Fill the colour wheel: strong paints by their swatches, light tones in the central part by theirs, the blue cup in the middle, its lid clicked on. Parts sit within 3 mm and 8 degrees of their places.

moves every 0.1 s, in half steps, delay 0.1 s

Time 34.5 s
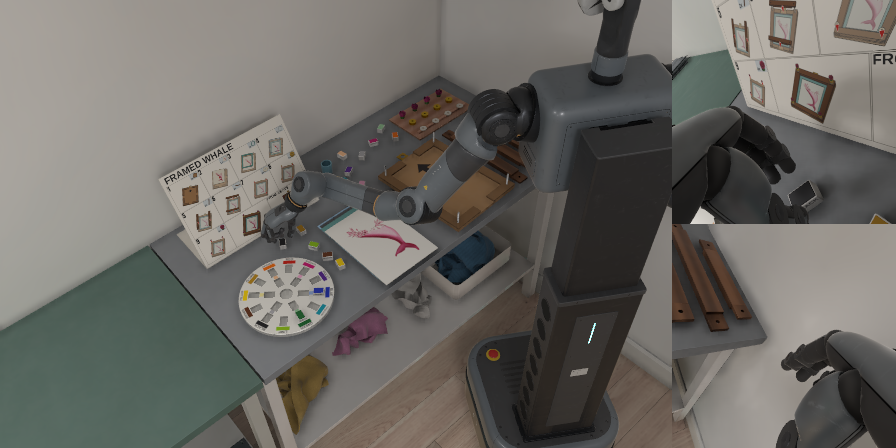C546 R660828609500600500528500596096t517487622i529606623m506607625r482607621e701777510 L427850583500600500599500516031t517477624i526429625m506429624r487459567e527784539

hold
L498510502
L496520502500498500500
L496526502
L498528502t500496500i500503500m500502501
L500522500t500494500i499505500m500504501
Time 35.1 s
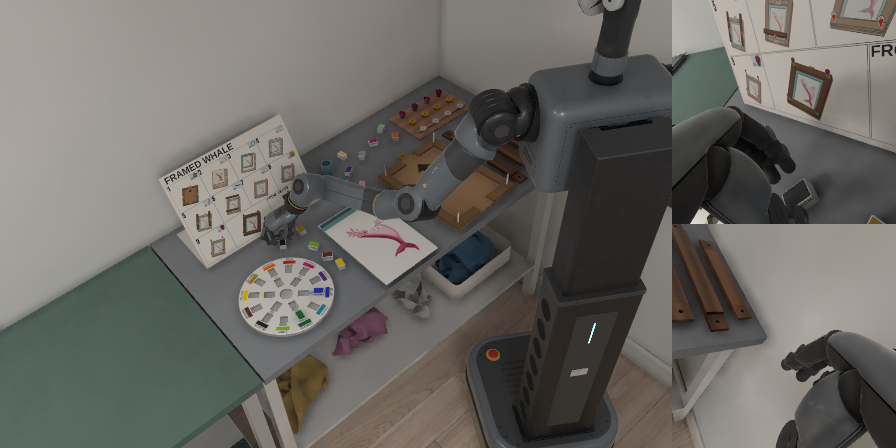C546 R660828609500600500528500596096t517487622i529606623m506607625r482607621e701777510 L427853584500600500598500517031t517477624i526429625m506429624r487459567e526783542

L500514500t500494500i499505500m500505500
Lt500495500i499506500m500506500
Lt500495500i499506500m500506500
Lt500495500i499506500m500506500
L500500500t500498499i500502499m500501499
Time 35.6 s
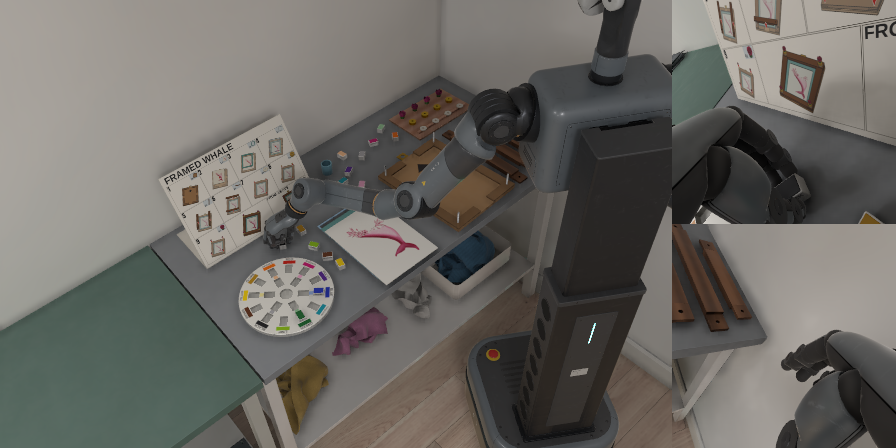C546 R660828609500600500528500596096t517487622i529606623m506607625r482607621e701777510 L427857584500600500598500517018t517471624i525436625m506436625r487459567e526783544

Lt500492497i500503498m500503498r500500499
L500500500t501486495i500506497m500505497r500500497
L500490498t502482495i499508498m500508497
L499480492t502484495r500500497
L498476476500506500500i499509498r500500497
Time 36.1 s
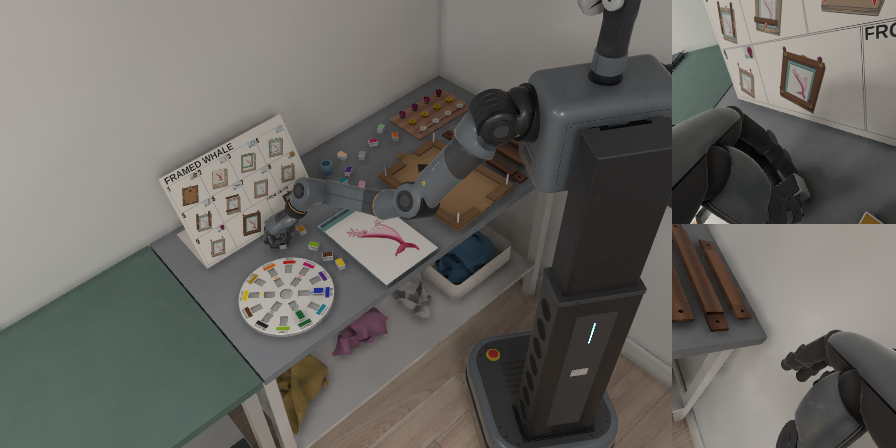C546 R660828609500600500528500596096t517487622i529606623m506607625r482607621e701777510 L427856584500600500598500517015t517469623i525437624m506437625r487459565e526783543

L496476455500512500500r500500497
L494478431502518500500r500500497
L494480415502524500500e506486412
L493482403500530500500r500500497
L491484401500532498500
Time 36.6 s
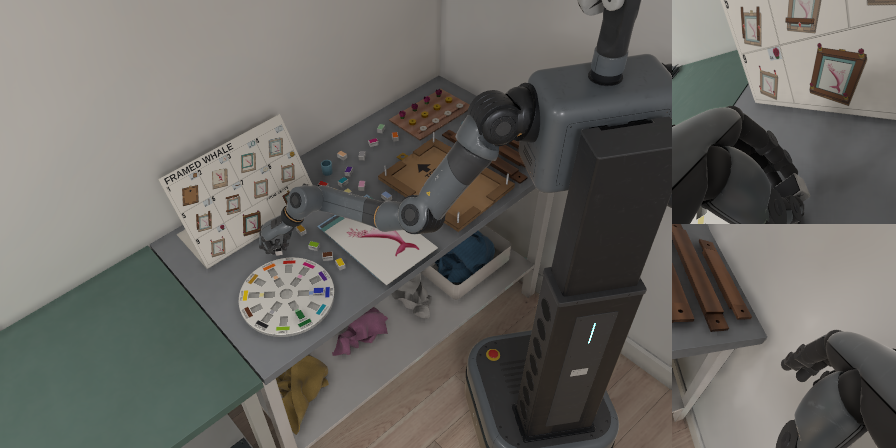C546 R660828609500600500528500596096t517487622i529606623m506607625r482607621e701777510 L425849567500600500600500502015t517469623i525438625m506437625r487459560e528781523

L489486399500534498500
L491490399500534500500r500499498
L491494397500534500500
L493496399502534498500
L491500399502534498500r500499499
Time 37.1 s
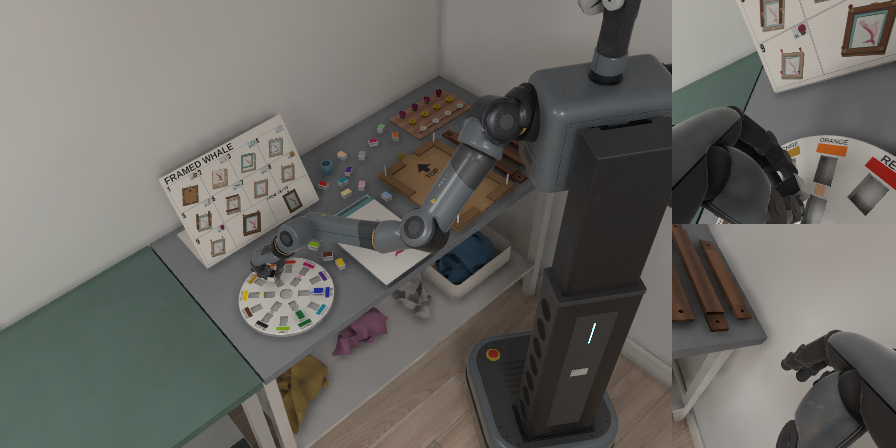C546 R660828609500600500528500596096t517487622i529606623m506607625r482607621e701777510 L423847543500600499596500474015t517469623i525438625m506437625r487459557e527772507

L493506401500532498500
L492510415500526500500
L492514433502520500500
L496516455502512500500
L498514476500506500500
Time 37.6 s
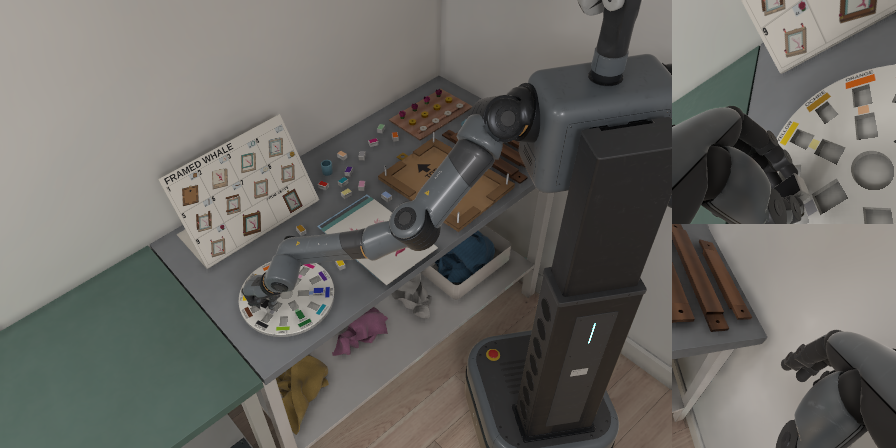C546 R660828609500600500528500596096t517487622i529606623m506607625r482607621e701777510 L420848519500600500587500450015t517469623i525438625m506437625r486458556e520761502

L501510488
hold
hold
hold
L502502500500498500500
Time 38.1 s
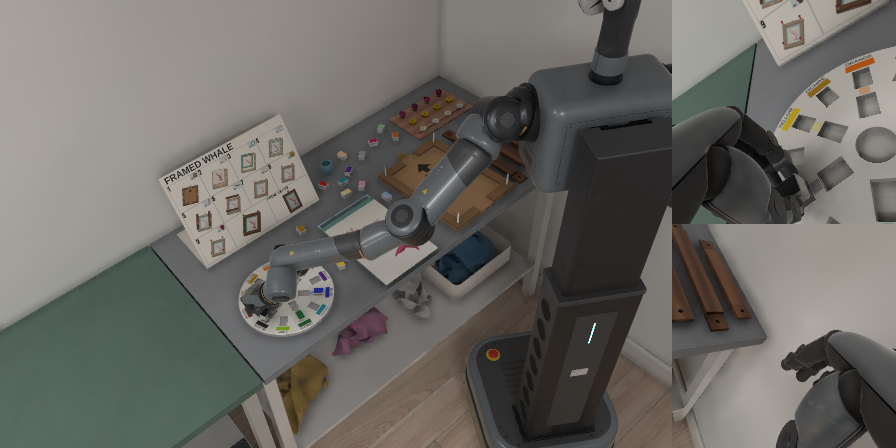C546 R660828609500600500528500596096t517487622i529606623m506607625r482607621e701777510 L420850515500600500586500448015t517469623i525438625m506437625r486458556e519762505

L502506500500496500500
L502506500
L502506500
L500506500
L500506500
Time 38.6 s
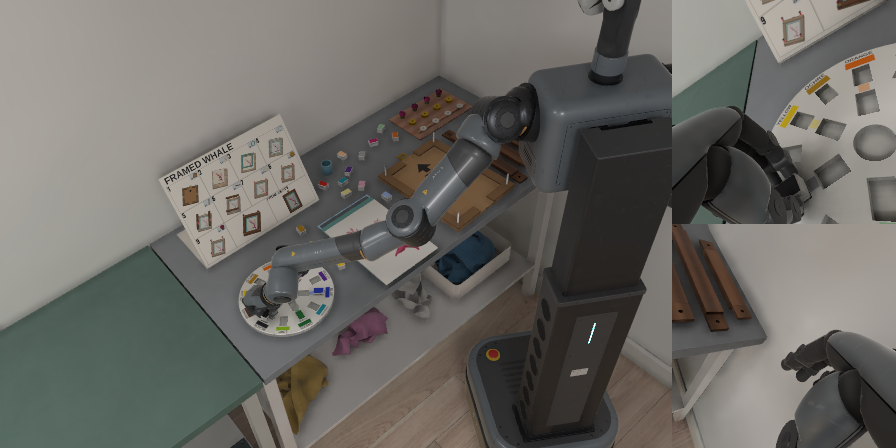C546 R660828609500600500528500596096t517487622i529606623m506607625r482607621e701777510 L421852515500600500586500450015t517469623i525438625m506437625r486458556e519763506

L500506500
L500506500
L500504500
hold
hold
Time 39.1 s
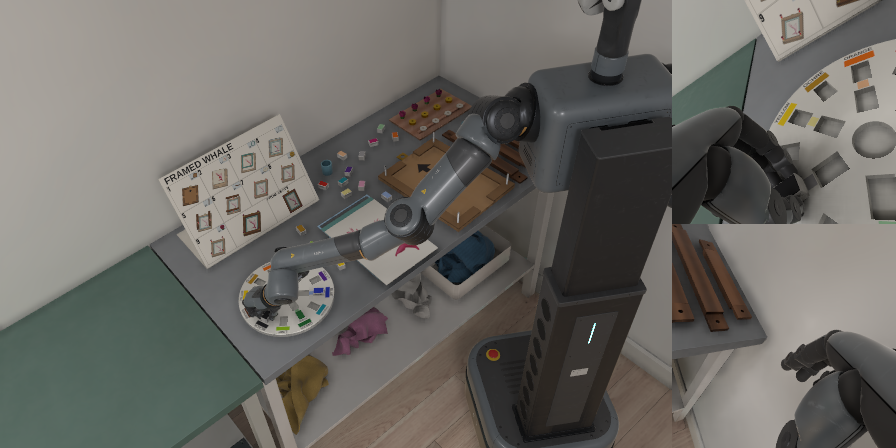C546 R660828609500600500528500596096t517487622i529606623m506607625r482607621e701777510 L420853515500600500586500450015t517469623i525437625m506437625r486458556e519764507

hold
Lt501493498i500505498m500504498
L500502500t500501500i500501500m500501500
Li500499500m500499500
Lt500501500i500498500m500498500
Lt500501500i500497500m500497500
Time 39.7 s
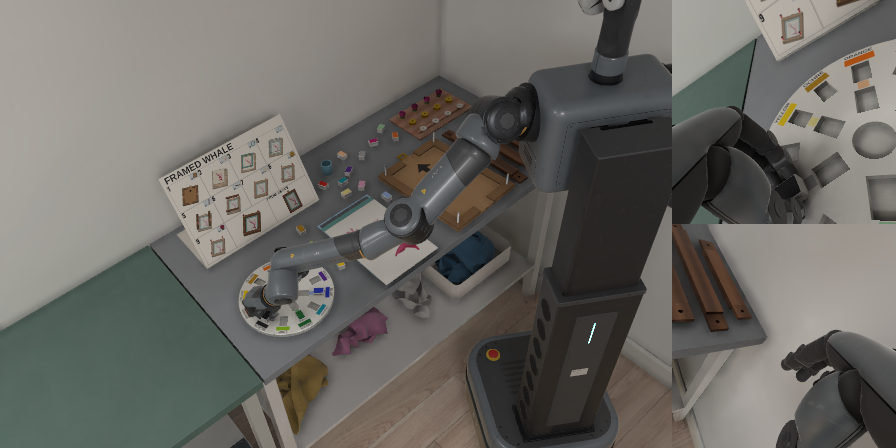C546 R660828609500600500528500596096t517487622i529606623m506607625r482607621e701777510 L420853515500600500586500450018t517471624i525437625m506436625r486458556e518764507

Lt500502500i500496500m500497500
Lt500508500i501490500m500493500r500501504
Lt500509500i501489500r500502506
L498498502t500506500i501491500m500494500r500502508
L498492502t501500500m500498500
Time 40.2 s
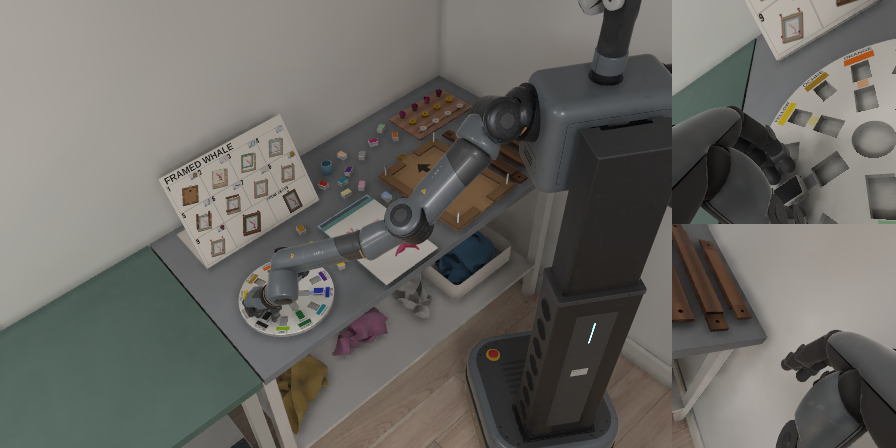C546 R660828609500600500528500596096t517487622i529606623m506607625r482607621e701777510 L420853515500600500587500450034t517479624i526427625m506429625r487459561e518764507

L500482500t500498500i500501500r500500504
L502474502i500504500m500502500
L507476513r500500502
L511480529500498500500i500503500
L521488552
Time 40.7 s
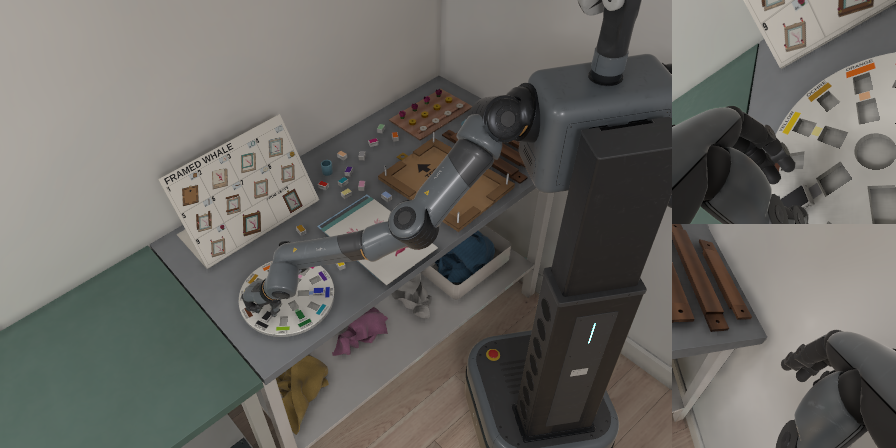C546 R660828609500600500528500596096t517487622i529606623m506607625r482607621e701777510 L421848517500600500587500450032t517477624i526428625m506429625r487460566e521762502

L530492573500498500500
L538496590500498500500
L539494600500496500500
L541496604
L539496604502496500500
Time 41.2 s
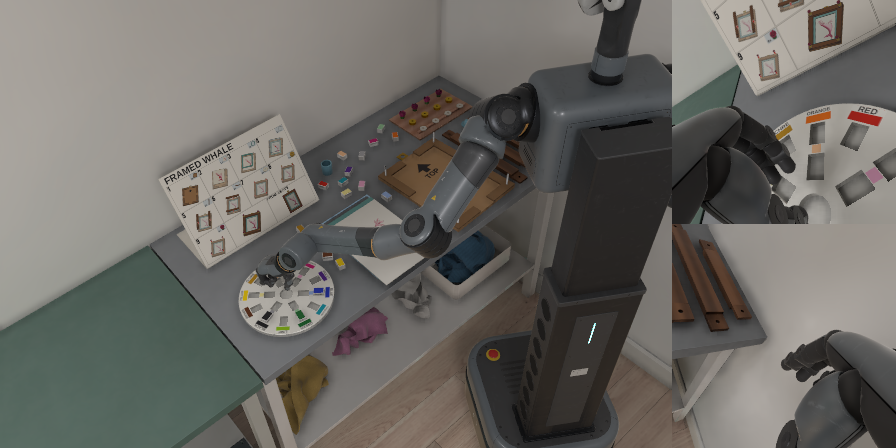C546 R660828609500600500528500596096t517487622i529606623m506607625r482607621e701777510 L430847539500600499588499452031t517477624i526429625m506430625r487460567e527763497

L539496604502496500500
L541498602500496500500
L541498602500496502500
L541498602500496502500
L539498602500496500500
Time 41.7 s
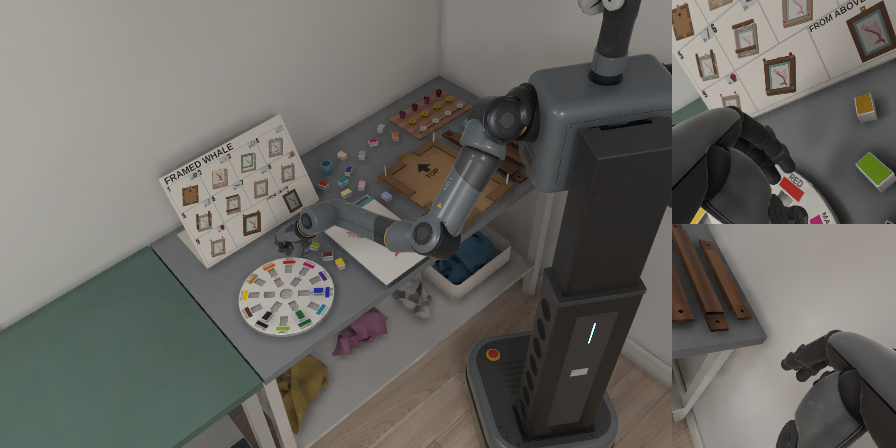C546 R660828609500600500528500596096t517487622i529606623m506607625r482607621e701777510 L441846567500600500589500455031t517477624i526430625m506430625r487460567e533774503

L541500602500496500500
L541500604500496500500
L541502602500496500500
L541502602500496500500
L541502600500496500500
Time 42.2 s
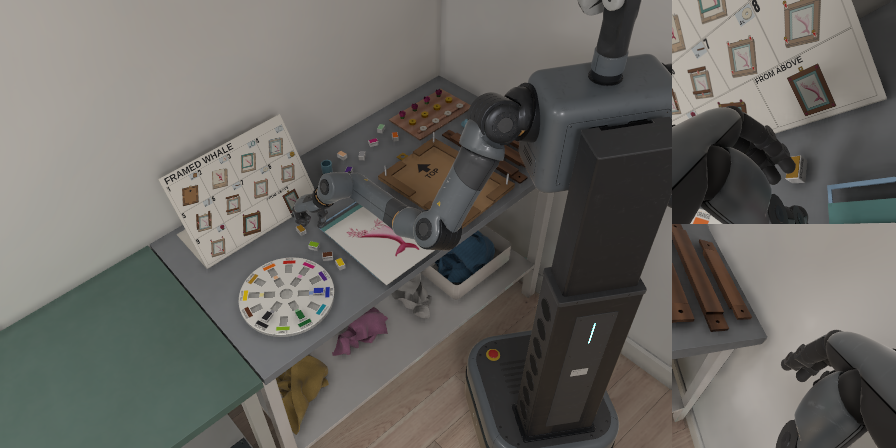C546 R660828609500600500528500596096t517487622i529606623m506607625r482607621e701777510 L452847594500600500591500458031t517477624i526430625m506430625r487460567e535784518

L541500604
L541502602500496500500
L541502602
L541504604500496500500
L541502602e501504576
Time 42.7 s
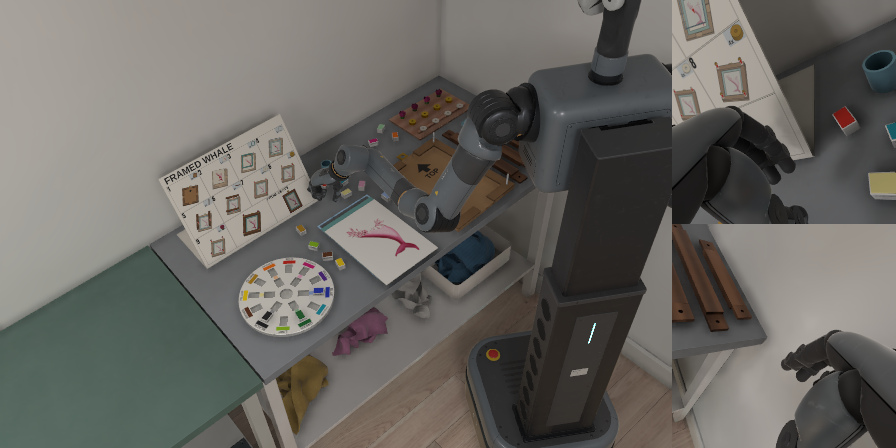C546 R660828609500600500528500596096t517487622i529606623m506607625r482607621e701777510 L463847622500600500592500461031t517477624i526430625m506430625r487460567e537789537

L541504602500498500500e501498576
L541504602500496500500
L541506600
L536508590502498500500
L531510575
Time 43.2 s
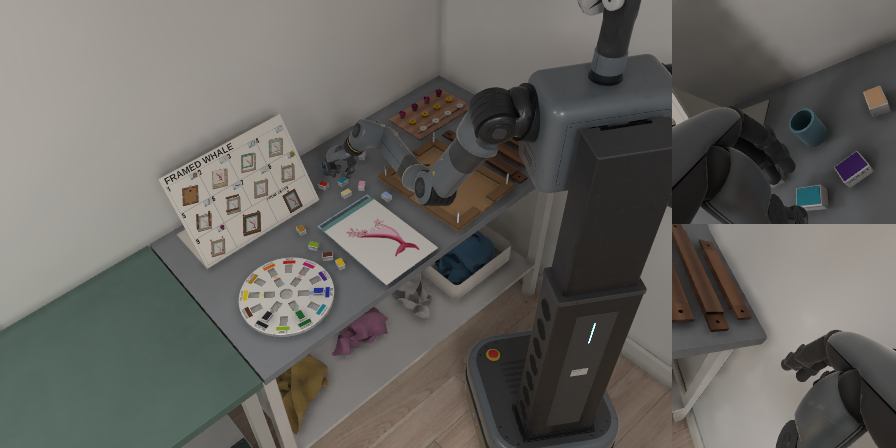C546 R660828609500600500528500596096t517487622i529606623m506607625r482607621e701777510 L474849651500600500593500464031t517477624i526430625m506430625r487460567e540788563

L523510554
L513508533
L505506514
L502502502
hold
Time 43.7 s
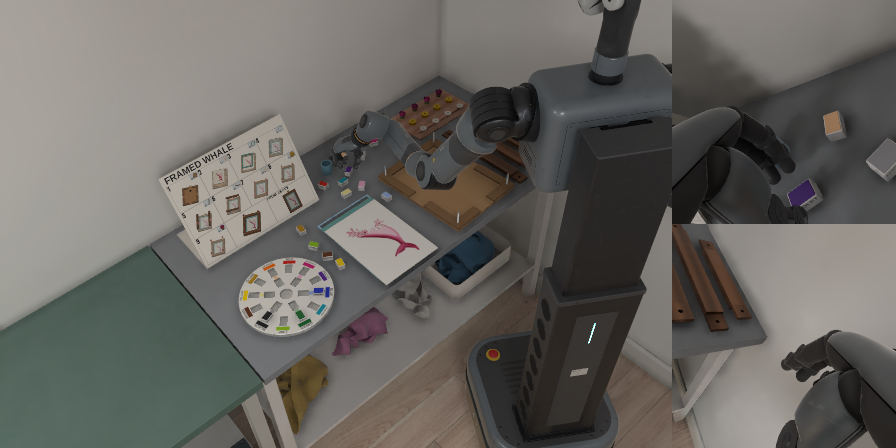C546 R660828609500600500528500596096t517487622i529606623m506607625r482607621e701777510 L478851659500600500594500465031t517477624i526430625m506430625r487460567e541786571

hold
L498508504500498500500
L497518506
L497524506
L500524502t500498500i500502500m500503500
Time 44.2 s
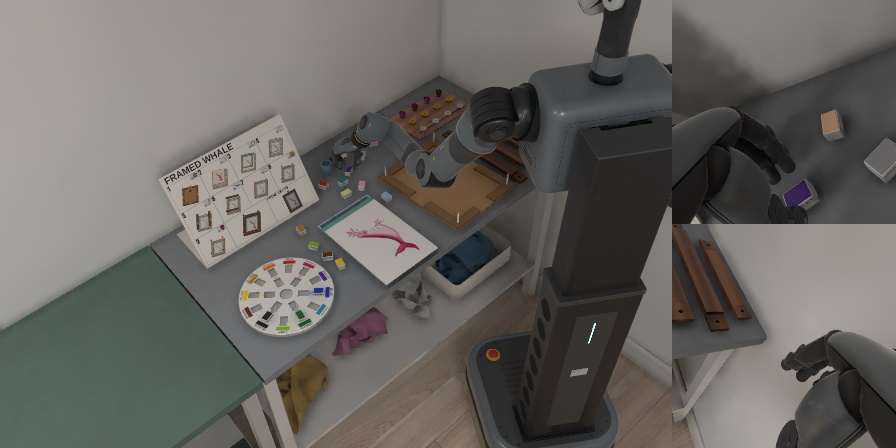C546 R660828609500600500528500596096t517487622i529606623m506607625r482607621e701777510 L477854660500600500594500465031t517477624i526430625m506430625r487460567e541785572

L500518502t500495500i500505500m500505500
L500512500m500505500
Lt500495500i500505500m500505500
Lt500496500i500505500m500505500
L500500500t500496500i500505500m500505500
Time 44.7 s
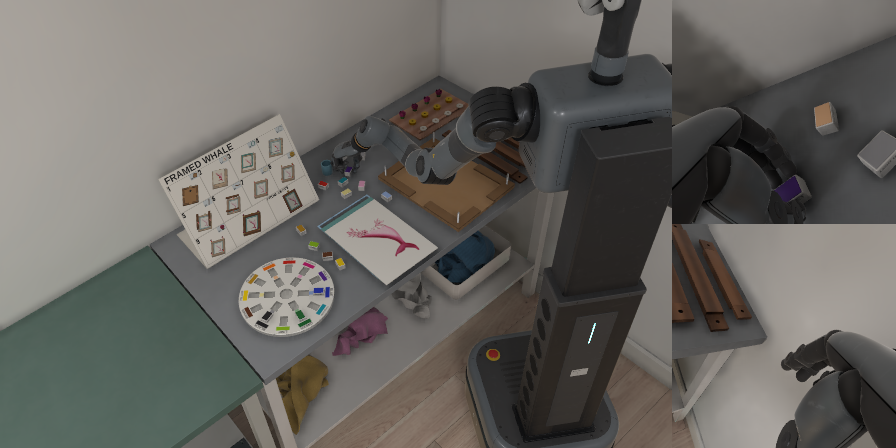C546 R660828609500600500528500596096t517487622i529606623m506607625r482607621e701777510 L477857660500600500594500465019t517472624i525436625m506436625r487460567e541784575

Lt500501500i500505500m500505500
Lt500497499i500501499m500501499
L500500498t501490497i500503499m500503498r500500498
L500490496t502483495i500505498m500505497r500500497
L499476490t502484495m500506497
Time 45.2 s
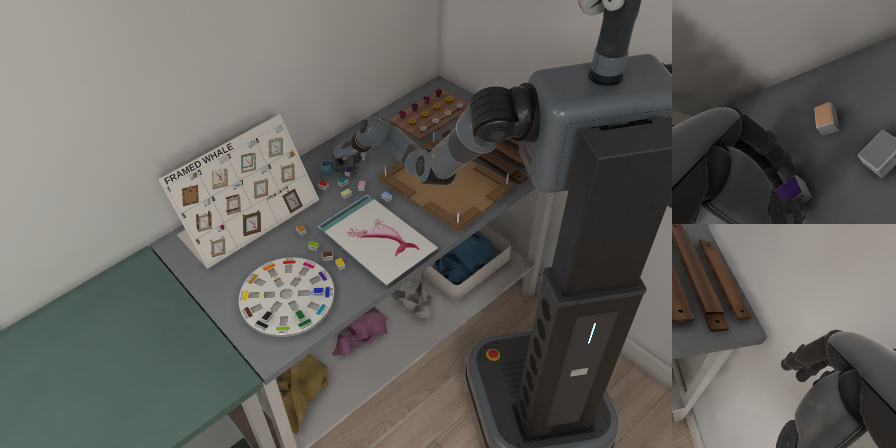C546 R660828609500600500528500596096t517487622i529606623m506607625r482607621e701777510 L477857660500600500594500465016t517471623i525438625m506438624r487460566e541784574

L493470467500504500500t501485496i499508498m500507497r500500497
L487470441500508500500r500500497
L479474416500512500500r500500497
L475476399500516500500r500500497
L474482389500520500500e484508384
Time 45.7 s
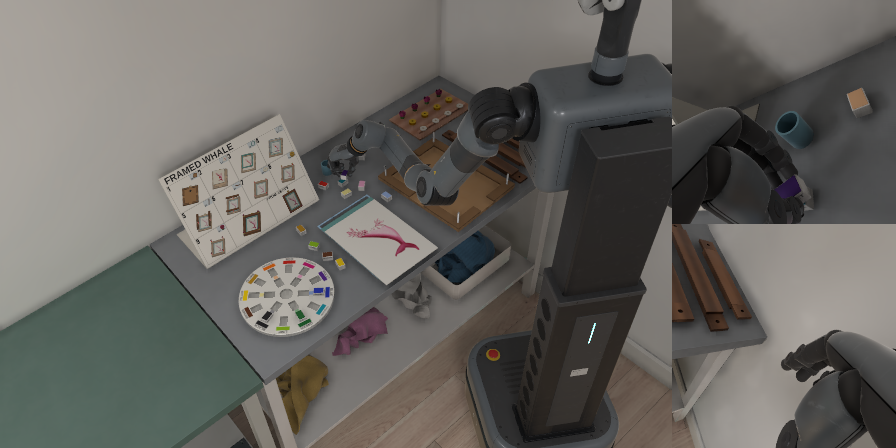C546 R660828609500600500528500596096t517487622i529606623m506607625r482607621e701777510 L474850646500600500591500459015t517469623i525438625m506438624r487460561e540789560

L476486387500522500500r500499497e484498382
L478488390500522500500e486488388
L476490389498522498500
L476494389498522498500r500499498
L476496389500522500500
